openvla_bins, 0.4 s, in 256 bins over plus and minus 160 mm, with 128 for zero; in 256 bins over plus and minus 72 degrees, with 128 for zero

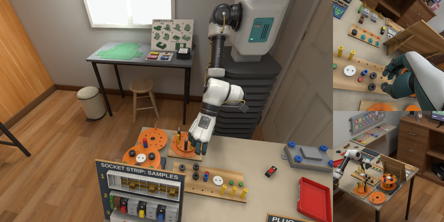R 137 141 640, 4 75 66, -49 59 -64, 14, tips 15 33 125, 24 61 126, 6 62 126, -10 40 66, -21 39 60. Base. Camera 685, -4 -76 -65

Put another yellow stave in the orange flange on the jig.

159 174 107 126 106 109 37 128 128 128 128 128 128 128 128 128 128 128 128 128 128 128 128 128 128
